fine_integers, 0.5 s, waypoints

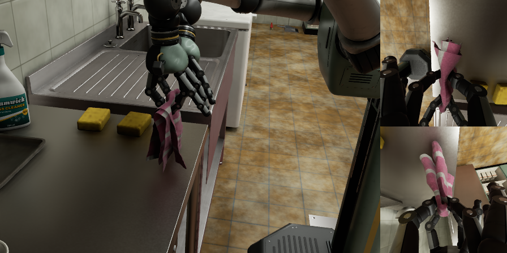R 526 352 156, -2 66 -75, -99 8 9, 0, tips 0 -15 146, 23 84 142, 0 3 148, -23 83 143. L 529 422 158, -9 2 -100, 99 -8 -9, 0, tips 0 13 145, 23 -89 140, 0 -5 147, -23 -78 145. Camera 381 1247 529, 11 -89 -45, -99 -14 4
52575,35152,15650,-17184,19271,7414,37,0,-1537,14557,2303,8447,14215,0,269,14763,-2303,8340,14256,52886,42198,15783,-22510,-20790,767,13,0,1271,14533,2303,-8858,14032,0,-511,14719,-2303,-7772,14498

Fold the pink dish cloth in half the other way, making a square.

52537,35251,16834,-17173,19400,7589,0,0,-833,14326,2303,8428,14238,0,-810,14251,-2303,8363,14241,52916,42226,16928,-22440,-20733,842,0,0,81,14047,2303,-8912,13978,0,1332,13761,-2303,-7821,14503
